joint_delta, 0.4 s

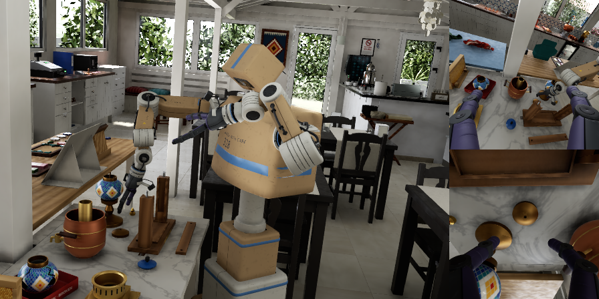R joints 96 30 -123 104 -66 -20 113, 413 -305 126, 23 -20 -95, 63 77 -1, 75, tips 0 -46 146, 0 46 147. L joints 90 52 -35 142 -75 -2 -112, 377 123 530, 59 -70 -40, -61 -71 35, 126, tips 0 75 146, 0 -74 147. Torso joints 543. Base. Camera 977 1363 792, -51 -83 -22, -86 50 8

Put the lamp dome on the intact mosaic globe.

R394473483401584445438501t500500500i500500500 L499501501500501500499500
